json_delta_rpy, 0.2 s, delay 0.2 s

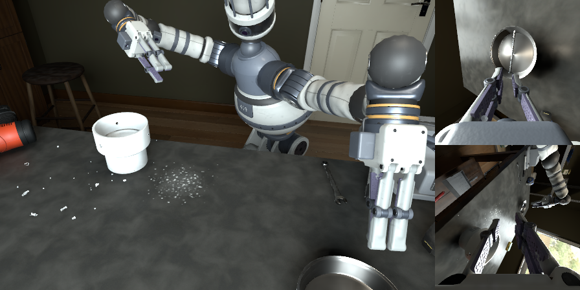R 439 79 190, -11 86 -49, -21 47 86, 30. L 393 693 131, 33 38 -86, -49 -72 -50, 18. Camera 738 812 460, -46 -70 -54, -84 55 0

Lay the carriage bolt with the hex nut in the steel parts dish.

{"done": true}
